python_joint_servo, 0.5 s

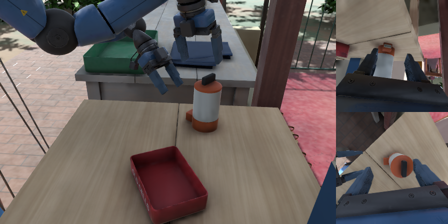R joints -12 35 83 0 -104 145, 660 -87 198, 25 6 -97, 72 -67 15, 94. L joints -14 10 89 28 -63 -40, 591 -4 77, 46 -54 -71, 76 65 0, 63. Torso joints 788. Base. Camera 466 -805 457, 12 85 -51, 99 -14 1
right.servo_j([-0.218, 0.617, 1.453, 0.000, -1.811, 2.522])
right.gripper.move(0.094)
left.servo_j([-0.240, 0.180, 1.557, 0.482, -1.103, -0.704])
left.gripper.move(0.063)
torso.move(0.788)
base.move(0.000, 0.000, 0.000)

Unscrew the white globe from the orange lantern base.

right.servo_j([-0.180, 0.684, 1.288, 0.003, -1.818, 2.668])
left.servo_j([-0.291, 0.272, 1.385, 0.496, -1.028, -0.735])
